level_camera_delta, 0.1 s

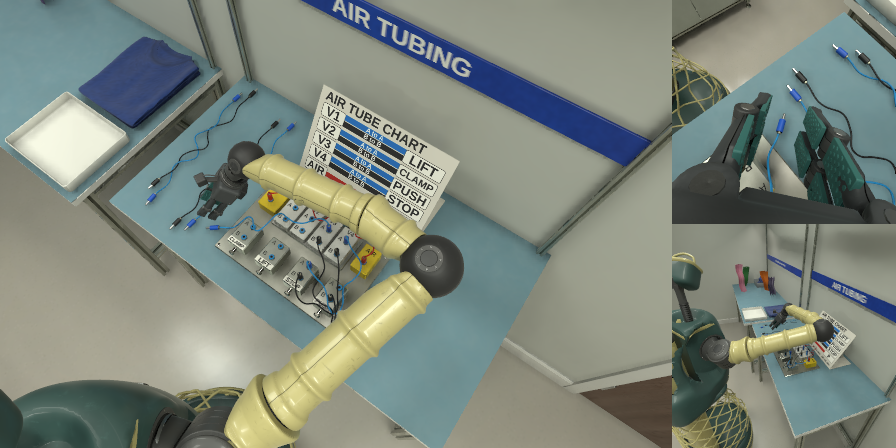R -337 1044 557, -57 82 -7, 2 9 100, 38. Base. Camera 1191, 0 90 43, 100 0 0

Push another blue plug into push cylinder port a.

R494549499508490506500 B500500500
